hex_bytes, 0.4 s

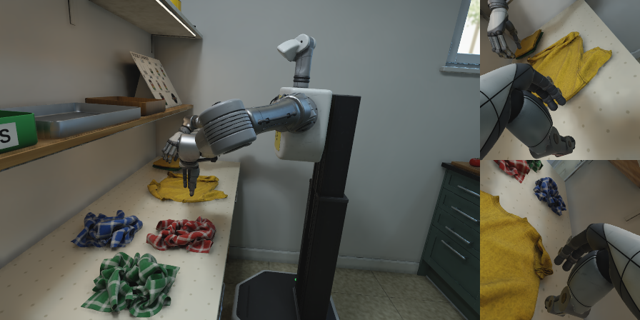R -325 382 1333, -26 96 -7, -33 -15 -93, 49, tips 13 18 134, 25 84 135, 6 83 135, -11 84 131. L -161 397 984, -1 100 4, 19 5 -98, 50, tips 13 -18 134, 25 -84 135, 7 -84 135, -11 -84 131. Base. Camera 1313, 2 26 97, 100 -7 0

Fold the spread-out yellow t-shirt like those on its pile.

8107C37E17F17FA80285D8008008008008008008008008008008008008337D37E47F77F380183680080080080080080080080080080080080080D825807
